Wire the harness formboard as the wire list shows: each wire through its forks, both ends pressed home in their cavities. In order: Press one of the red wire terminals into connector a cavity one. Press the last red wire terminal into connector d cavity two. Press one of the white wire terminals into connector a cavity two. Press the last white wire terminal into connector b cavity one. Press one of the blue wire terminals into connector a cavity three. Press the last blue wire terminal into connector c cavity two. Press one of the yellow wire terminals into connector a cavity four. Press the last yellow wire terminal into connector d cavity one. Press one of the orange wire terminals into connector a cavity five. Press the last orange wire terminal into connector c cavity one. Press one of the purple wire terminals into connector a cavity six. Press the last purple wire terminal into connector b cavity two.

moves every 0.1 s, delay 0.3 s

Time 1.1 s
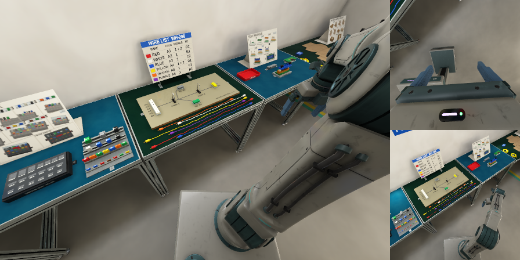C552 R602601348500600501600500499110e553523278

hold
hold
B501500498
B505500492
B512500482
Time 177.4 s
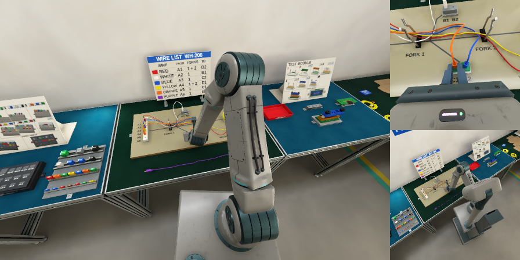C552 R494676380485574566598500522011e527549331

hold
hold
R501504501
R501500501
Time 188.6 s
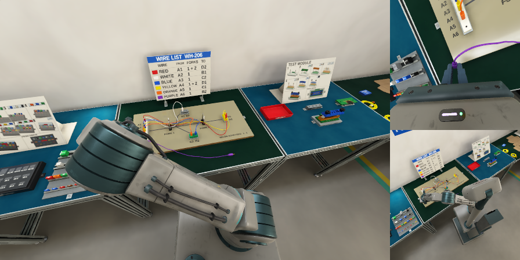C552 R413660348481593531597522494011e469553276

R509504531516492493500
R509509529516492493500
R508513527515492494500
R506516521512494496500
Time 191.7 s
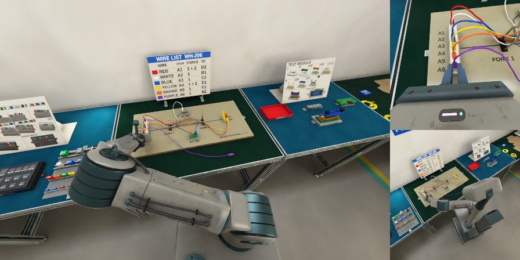C552 R422676373484574566597501522011e455573275

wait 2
R500504500
R500499500
R500498500
hold
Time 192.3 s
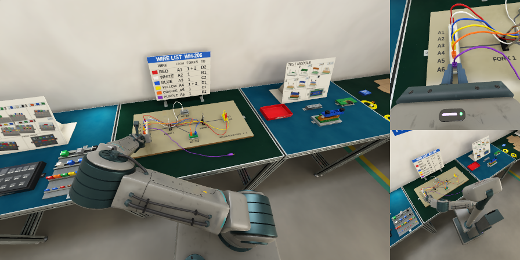C552 R421677373484573566597501522011e454574275

hold
R501498500500500500510
R501498500500500500504
hold
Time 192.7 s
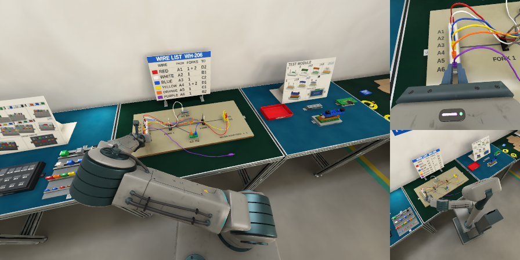C552 R422676373484574565597501522011e455573276

hold
hold
hold
R501496497
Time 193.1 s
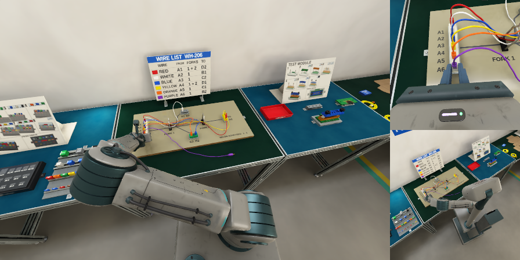C552 R422676373484575565597501523015e455573276

R502491493500500500504
R503481487
R505473483500500499503
R506463481
R508460482499499499500
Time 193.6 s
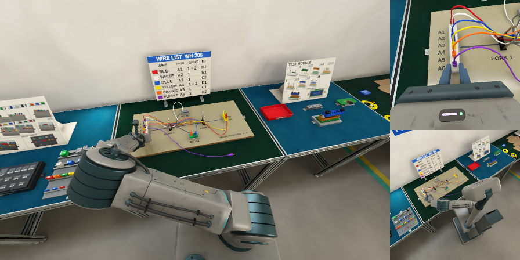C552 R423674371485575565597501522019e456571274

R512465484497497497500
R519476488495494495500
R526490491493491494500
R531501493491488493500
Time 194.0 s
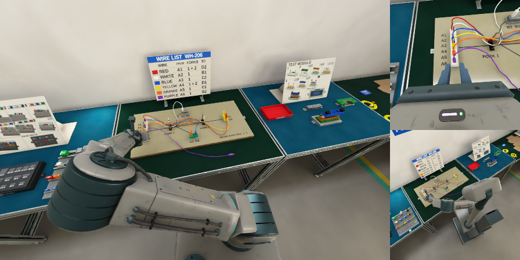C552 R426657363485576563597499525022e464557265

R534508494489486491500
R536509494489486491500
R536509493489486491500
R536509493488486491500
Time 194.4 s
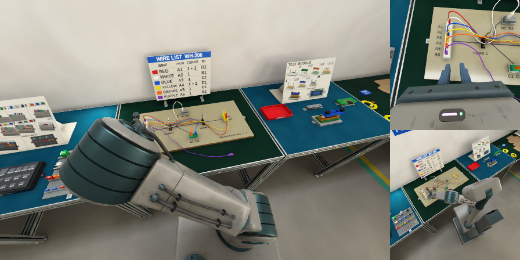C552 R438656360484584552591493540022e477544276

R536509493488485491500
R536509494488485492500
R537509493489486492500
R537509493489486491500
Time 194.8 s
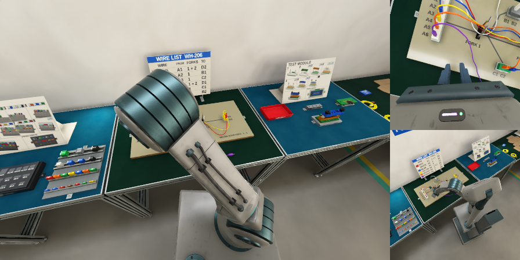C552 R451659358486592537582489557022e488539287

R537509493489486491500e519499519
R538509493489486491500
R538509494490486490500
R538508494491486488500
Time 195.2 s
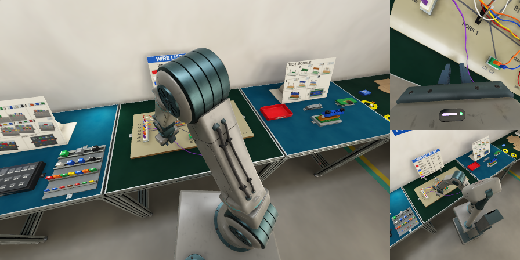C552 R468664355493598518564490576022e502536300

R538508495493487487500
R539507496495488485500
R540507496496488485500
R539507496496488484500
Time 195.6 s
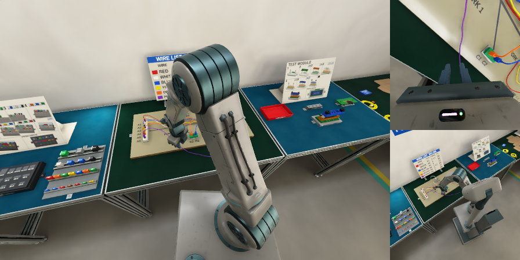C552 R484667353507600506546491588022e505537305

R540507496497488484500
R539506497497487484500
R539506497496487485500
R539506497496488485500
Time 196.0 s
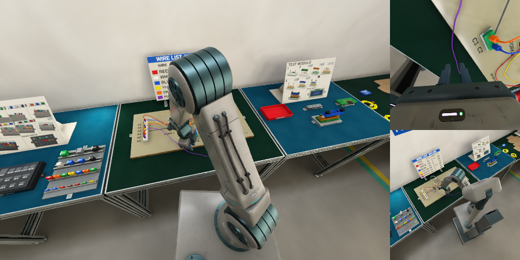C552 R500670351527596504528488595022e502539306

R539506497497488484500
R539506497497487484500e476514499
R538506497497487484500
R538505497497488485500
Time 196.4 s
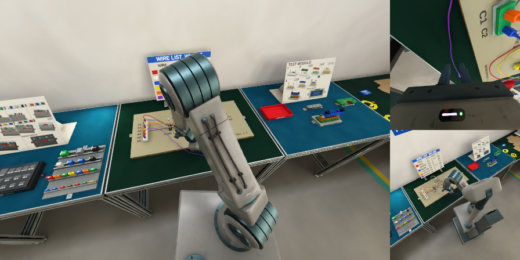C552 R514673350544590505511489599022e498542307

R537505498497488485500
R536504498497488485500
R530504499497489487500
R524503499498492490500
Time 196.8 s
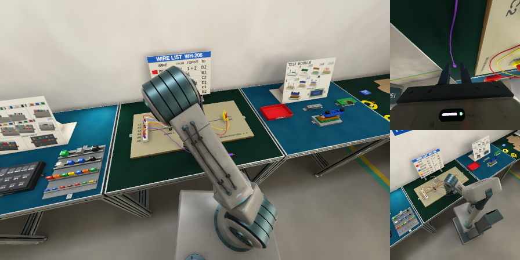C552 R530675349561578511491493599022e489548308

R514502499499496494500
hold
hold
hold
